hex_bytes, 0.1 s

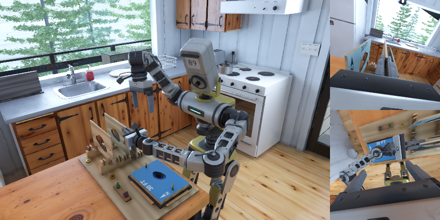R -107 409 923, 6 99 -12, -63 14 77, 110. L -219 575 1026, -63 0 78, 78 -1 63, 6. Base. Camera 802, -1 42 91, 100 3 0

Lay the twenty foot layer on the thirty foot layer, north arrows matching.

80080080080080080000085B802807800800800FFF800800800
